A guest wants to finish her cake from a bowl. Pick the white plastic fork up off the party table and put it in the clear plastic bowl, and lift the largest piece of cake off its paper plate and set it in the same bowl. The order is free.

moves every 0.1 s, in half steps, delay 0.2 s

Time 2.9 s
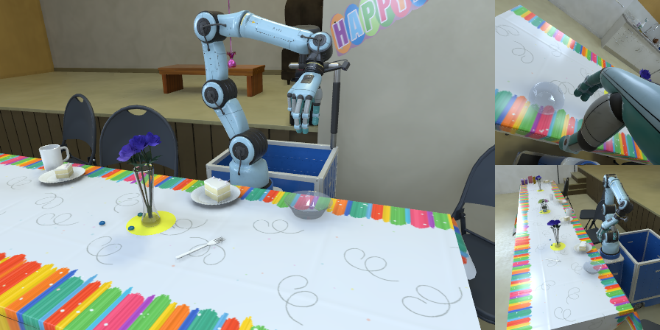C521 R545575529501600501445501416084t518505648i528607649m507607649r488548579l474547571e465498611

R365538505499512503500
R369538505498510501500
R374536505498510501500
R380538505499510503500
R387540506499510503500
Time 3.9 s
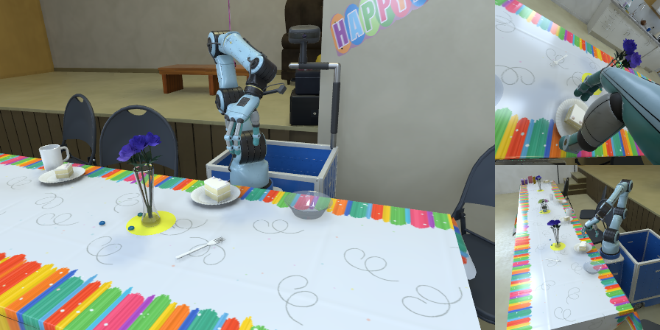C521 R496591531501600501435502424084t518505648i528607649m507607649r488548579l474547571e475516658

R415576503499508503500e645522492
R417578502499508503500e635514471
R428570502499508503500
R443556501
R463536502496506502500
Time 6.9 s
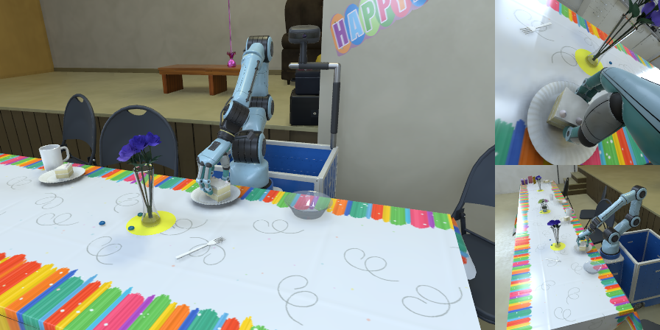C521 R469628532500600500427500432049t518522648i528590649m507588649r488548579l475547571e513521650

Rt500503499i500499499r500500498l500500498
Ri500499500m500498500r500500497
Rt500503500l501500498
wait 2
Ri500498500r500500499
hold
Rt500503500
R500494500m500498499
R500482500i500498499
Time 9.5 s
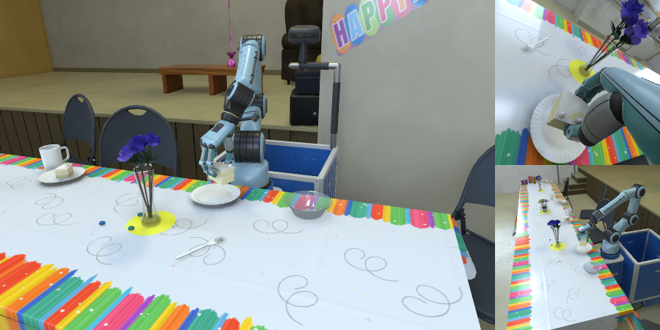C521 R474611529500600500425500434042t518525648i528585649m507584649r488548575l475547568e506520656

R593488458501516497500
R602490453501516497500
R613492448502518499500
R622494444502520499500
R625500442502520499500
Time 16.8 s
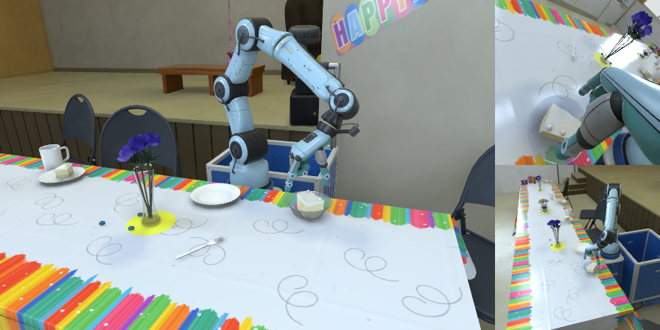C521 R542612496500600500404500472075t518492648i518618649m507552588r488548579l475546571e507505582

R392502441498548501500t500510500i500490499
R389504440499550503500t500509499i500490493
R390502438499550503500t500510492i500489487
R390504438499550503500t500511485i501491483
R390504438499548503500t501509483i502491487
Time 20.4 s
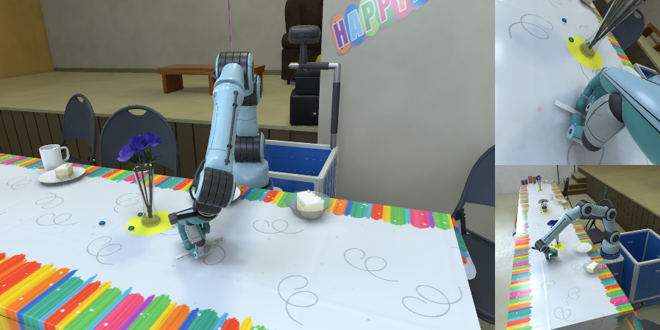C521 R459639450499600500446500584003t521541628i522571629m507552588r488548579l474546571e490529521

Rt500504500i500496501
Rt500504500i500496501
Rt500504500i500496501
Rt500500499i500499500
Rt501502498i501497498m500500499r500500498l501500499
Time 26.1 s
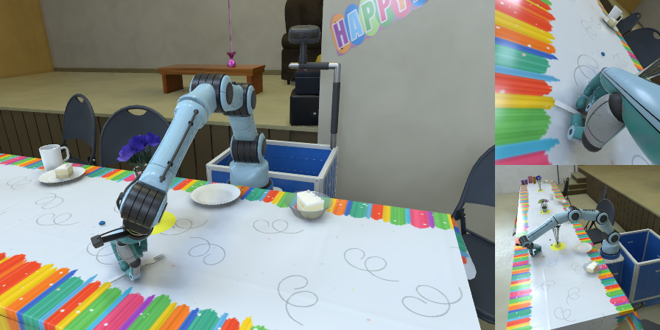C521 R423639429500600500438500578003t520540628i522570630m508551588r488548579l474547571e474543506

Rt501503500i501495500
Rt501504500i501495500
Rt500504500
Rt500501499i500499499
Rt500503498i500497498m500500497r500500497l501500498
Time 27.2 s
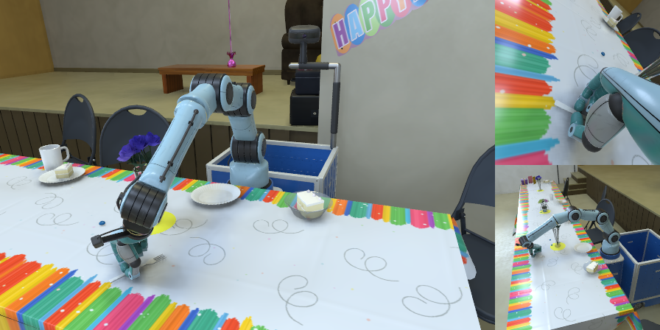C521 R423639429500600500438500578000t521543628i523564630m508551584r488548575l475548567e474543506

R500478500
R500474500i500496498m500501497r500501497l500501498
R500470500
R500456500r499501498
R500436500
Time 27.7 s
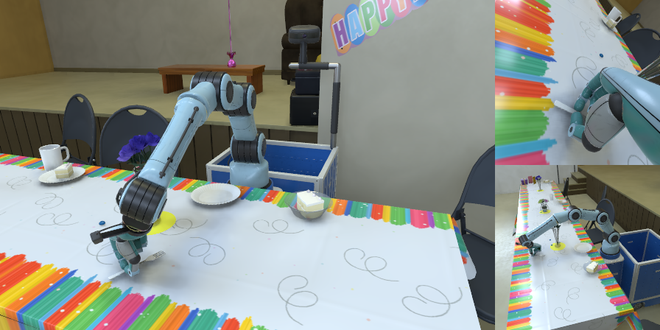C521 R423636429500600500438500578000t521543628i523564630m508552578r488549570l474549563e474542506

R500428500
R500434500
R500454500
R500474500
hold
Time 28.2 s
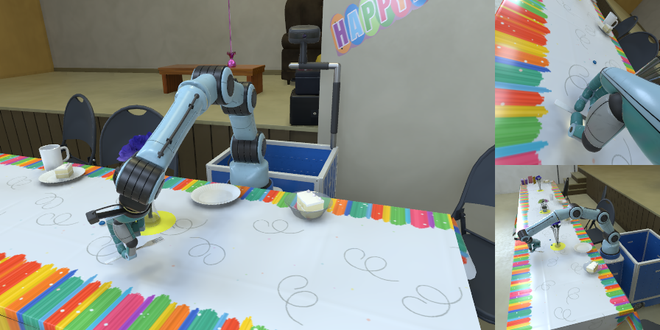C521 R423624429500600500437500578000t521543628i522564630m508553577r488549569l474549562e474537509

hold
hold
R517496507500494500500
R537494518501488502500
R571488532499478503500
R596486543498472505500
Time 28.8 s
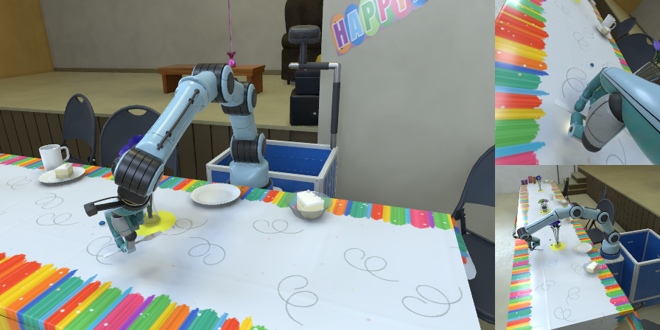C521 R423621429500600500438500578000t521543628i522564630m508553577r488549569l474549562e475536509

R616484551498466505500
R624486555498462505500
R628486558498460505500
R628488558498460505500
R628488558498460505500
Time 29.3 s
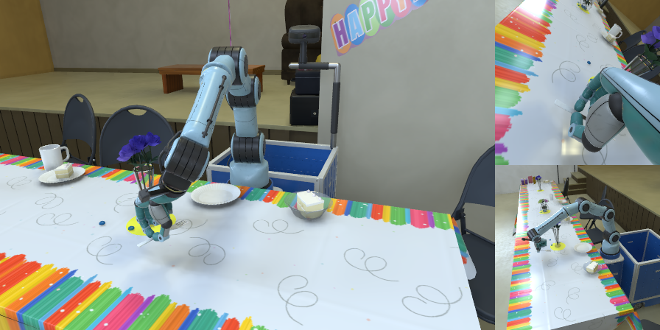C521 R442619438497600499423498564000t521543628i522564630m508553577r488549569l474549562e487524523

R628490558498462505500e555466596
R629492560498462505500
R629494560495462504500
R629496560495460504500
R628498558495460504500
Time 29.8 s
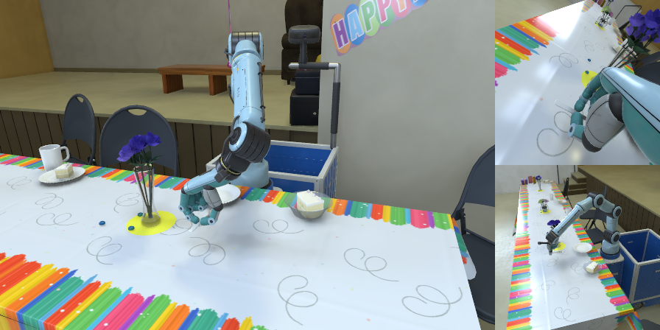C521 R469616450492600495408495539000t521543628i522564630m508553577r488549569l474549562e500515543

R628500558495460504500
R629502560494460505500
R629502560493460503500
R629504560493460503500
R628504558493460503500
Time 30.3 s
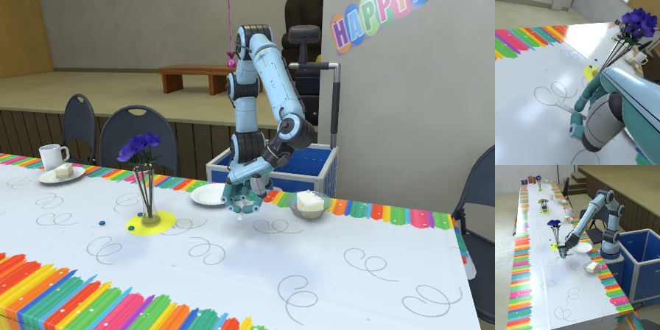C521 R495616461490599489401491512000t521543628i522564630m508553577r488549569l474549562e507511561

R626506559492460502500
R623508558492460502500
R615508555492462502500
R596508543494468501500
R569506533496478500500t500504499r500501500
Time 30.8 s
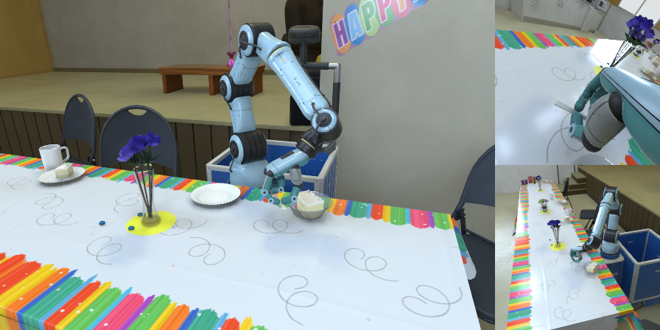C521 R522617474491598480402487484000t521543628i522564630m508553577r488549569l474549562e509509574

R540504518497488499500
R520502508499494498500
hold
hold
hold
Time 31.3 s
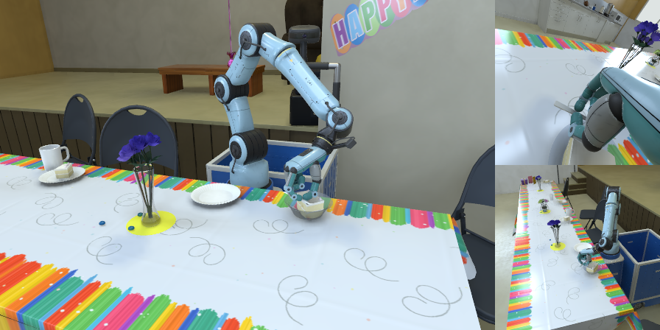C521 R536618480493597475406485470000t521542628i522564630m508553577r488550569l474549562e509510578

hold
R503510501499506498500
R506522504497512499500
R509532505496514500500
R509536505496510500500
R508534503497506499500
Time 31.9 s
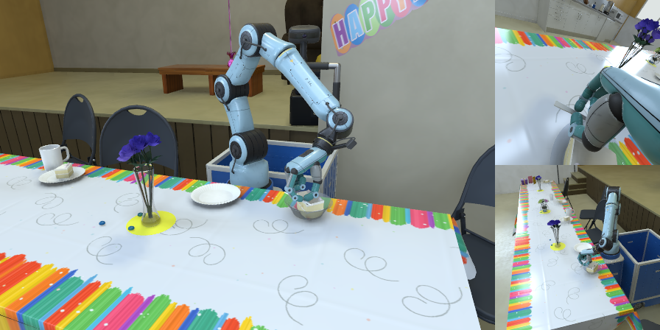C521 R536619480494597475405486472000t521542629i522564630m508553577r488550569l474549563e510510578

R507530501
R504520500
hold
R500504500
hold
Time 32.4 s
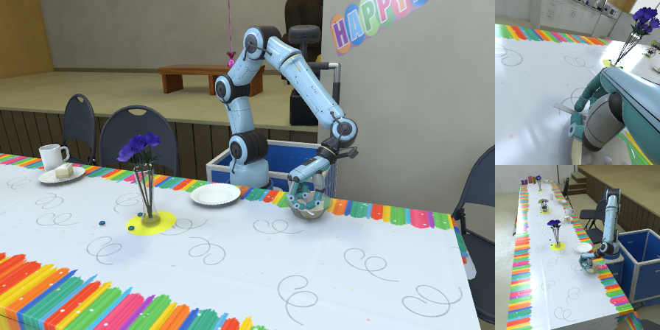C521 R538626480493596473404486477000t520542629i522563630m508553577r488550569l474549562e514512574

hold
R499500503t500502499i500498499
Rt499500500i500500501
R499498503t500499500i500501500
hold
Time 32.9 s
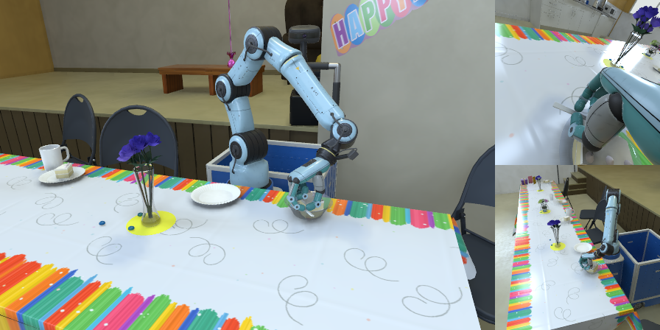C521 R538627480493596473404486477000t520542629i522563630m508553577r488550569l474549563e514512574

Rt501498500i500502499m500500501
Rt500496500i499507500m500500502r500499502l500499502
Rt500493500i499510500l500500504
R500498500t500495499m500499508r500498507l501498506
R500484500t500498499m500499509r500499506
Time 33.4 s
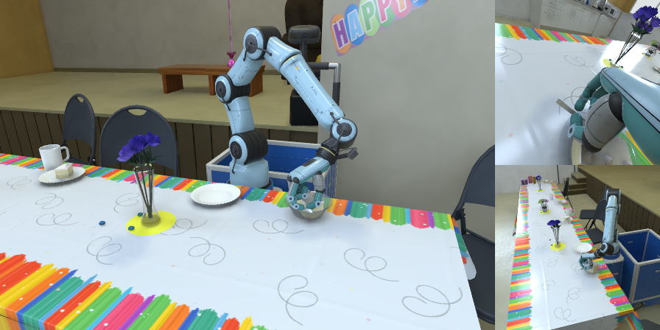C521 R538626481493596473404486477002t521540629i522566629m508552578r488550569l474549563e513512574

R500468500t500501500r500499505l500500502
R500450500l500500502
R499440503503500501500t500499500i499503500m499500501r500500502
R495430513508502498500t500494500i499506500r500500502
R489422528515502495500t500491502i499509500l501499501
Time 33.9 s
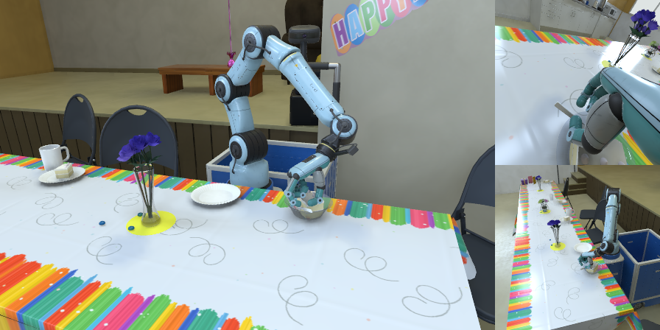C521 R538622481493596473404486477009t520536628i521575629m508551587r488548577l474548569e512511576

R482412542522502494500t499490501i499510500
R479406552527502491500t498489503i498510503
R476406556530502492500t498489508i498510509
R478410555530502492500t498493507i499505507
R481428544526500494500t497497504i499504505
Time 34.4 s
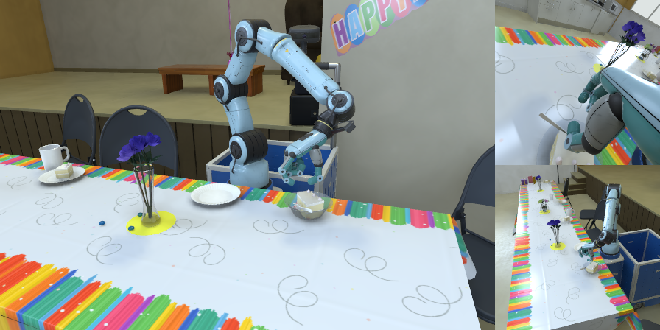C521 R536608486495598481403491476024t520526629i520585630m507551588r488547579l475546571e505506584

R487448533518500496500t498499502
R492470520512500497500
Rt501499501
Rt502499500
hold
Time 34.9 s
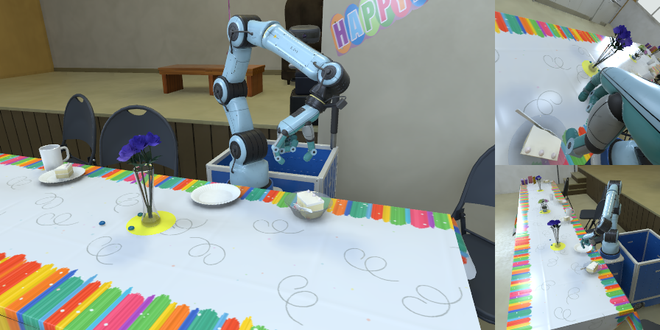C521 R532593496500600498403499476038t516517637i518595639m507551588r488547579l475546571e498502591

hold
hold
hold
hold
hold
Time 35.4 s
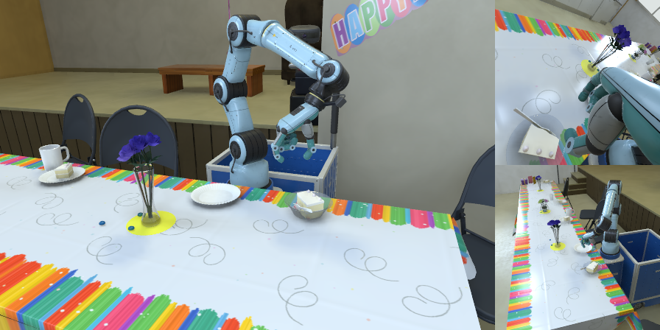C521 R532591497500600500403500476039t518516638i518595639m507551588r488547579l475546571e498502592

hold
hold
hold
hold
hold
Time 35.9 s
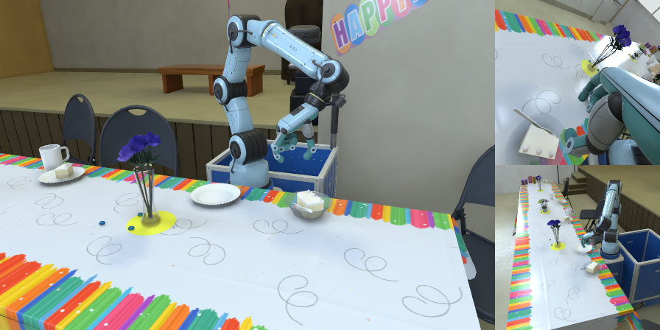C521 R532591497500600500403500476039t518516638i518595639m507551588r488547579l475546571e498502592

done
